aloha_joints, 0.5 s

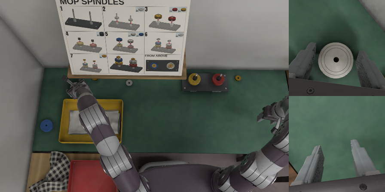R joints 42 19 4 117 0 40 -26, 318 -418 132, -1 0 -100, 26 96 0, 49. L joints 25 48 18 77 -87 8 -83, 590 472 24, 47 38 -80, 62 -78 0, 72. Torso joints 635. Base. Camera 79 144 1287, 32 -2 -95, -8 -100 -1
[0.439, 0.834, 0.316, 1.346, -1.517, 0.140, -1.442, 0.76, 0.728, 0.328, 0.075, 2.041, -0.003, 0.703, -0.459, 0.52, 0.635, 0.000, 0.000, 0.000]

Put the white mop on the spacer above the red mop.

[0.439, 0.836, 0.314, 1.347, -1.516, 0.141, -1.444, 0.34, 0.728, 0.328, 0.075, 2.041, -0.003, 0.703, -0.459, 0.52, 0.635, 0.000, 0.000, 0.000]
